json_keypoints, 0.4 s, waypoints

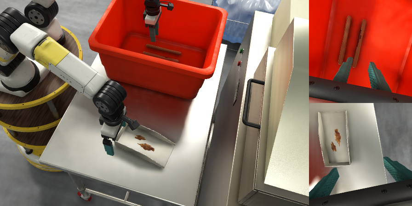R 643 -343 1061, 0 0 -100, 0 -100 0, 110. L 612 257 1007, 9 0 -100, 0 -100 0, 40. Camera 865 -743 1982, -12 53 -84, 96 28 4
{"right": {"points": [643.5, -343.7, 1181.4, 643.3, -278.4, 1061.5, 643.2, -408.4, 1061.2]}, "left": {"points": [601.2, 256.7, 1126.3, 612.1, 227.0, 1006.8, 612.2, 286.8, 1006.8]}}

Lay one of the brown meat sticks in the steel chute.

{"right": {"points": [643.0, -429.1, 1172.5, 642.9, -364.1, 1052.5, 642.8, -494.1, 1052.5]}, "left": {"points": [602.1, 268.6, 1054.6, 620.8, 238.8, 936.0, 620.8, 298.7, 936.1]}}
